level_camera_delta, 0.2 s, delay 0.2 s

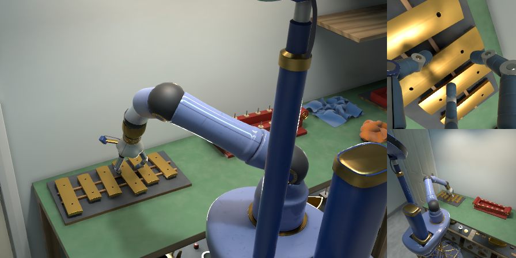R -200 977 1342, -19 93 31, 51 -18 84, 63, tips 0 -40 146, 34 19 146, -34 19 147. Base. Camera 1042, 2 52 85, 100 -4 0

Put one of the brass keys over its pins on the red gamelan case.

R499508500500500500488t500506499i493496499m508496498
